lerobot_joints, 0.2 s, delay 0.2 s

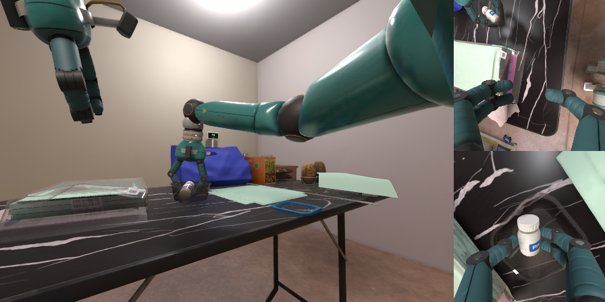R joints 107 58 -51 64 -103 94 -27, 696 -271 32, 14 5 -99, -57 -81 -12, 30, tips 0 -24 145, 12 23 147, -12 23 147. L joints 129 46 -55 113 -93 96 -86, 472 -37 180, 32 -24 -91, -94 -1 -33, 46, tips 0 32 130, 12 -31 131, -12 -31 131. Torso joints 267. Camera 158 -50 126, 83 -56 4, -56 -83 0
{"right_j1.pos": 106.9, "right_j2.pos": 57.9, "right_j3.pos": -50.9, "right_j4.pos": 63.6, "right_j5.pos": -102.9, "right_j6.pos": 93.7, "right_j7.pos": -27.2, "right_grip.pos": 24, "right_thumb_x.pos": 0.0, "right_thumb_y.pos": -23.8, "right_thumb_z.pos": 144.9, "right_index_x.pos": 11.5, "right_index_y.pos": 23.5, "right_index_z.pos": 146.6, "right_middle_x.pos": -11.5, "right_middle_y.pos": 23.1, "right_middle_z.pos": 146.6, "left_j1.pos": 128.8, "left_j2.pos": 45.6, "left_j3.pos": -55.3, "left_j4.pos": 112.8, "left_j5.pos": -93.1, "left_j6.pos": 96.1, "left_j7.pos": -86.1, "left_grip.pos": 36, "left_thumb_x.pos": 0.0, "left_thumb_y.pos": 31.8, "left_thumb_z.pos": 129.6, "left_index_x.pos": 11.5, "left_index_y.pos": -31.1, "left_index_z.pos": 130.9, "left_middle_x.pos": -11.5, "left_middle_y.pos": -30.7, "left_middle_z.pos": 131.2, "t1.pos": 266.8}

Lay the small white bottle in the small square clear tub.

{"right_j1.pos": 106.2, "right_j2.pos": 58.1, "right_j3.pos": -50.8, "right_j4.pos": 64.9, "right_j5.pos": -102.7, "right_j6.pos": 93.5, "right_j7.pos": -26.3, "right_grip.pos": 12, "right_thumb_x.pos": 0.0, "right_thumb_y.pos": -17.3, "right_thumb_z.pos": 143.5, "right_index_x.pos": 11.5, "right_index_y.pos": 17.5, "right_index_z.pos": 145.1, "right_middle_x.pos": -11.5, "right_middle_y.pos": 17.2, "right_middle_z.pos": 145.3, "left_j1.pos": 128.7, "left_j2.pos": 45.6, "left_j3.pos": -55.3, "left_j4.pos": 112.7, "left_j5.pos": -93.2, "left_j6.pos": 96.1, "left_j7.pos": -86.2, "left_grip.pos": 36, "left_thumb_x.pos": 0.0, "left_thumb_y.pos": 32.5, "left_thumb_z.pos": 130.2, "left_index_x.pos": 11.5, "left_index_y.pos": -31.2, "left_index_z.pos": 130.8, "left_middle_x.pos": -11.5, "left_middle_y.pos": -30.8, "left_middle_z.pos": 131.1, "t1.pos": 266.8}
